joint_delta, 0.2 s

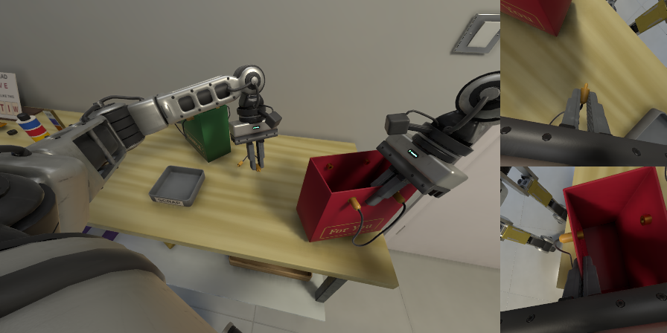R joints 86 24 -82 84 -72 89 -72, 433 -24 170, -28 30 -91, 74 68 0, 3. L joints 63 50 -58 91 -89 100 -89, 443 242 116, -18 -25 -95, -80 60 0, 11. Torso joints 417. Base. Head 33 44. Camera 109 45 474, 61 40 -69, 55 -84 0

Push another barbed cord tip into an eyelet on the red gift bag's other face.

R503476501454507547393497 L499504506518503493552489 E500500
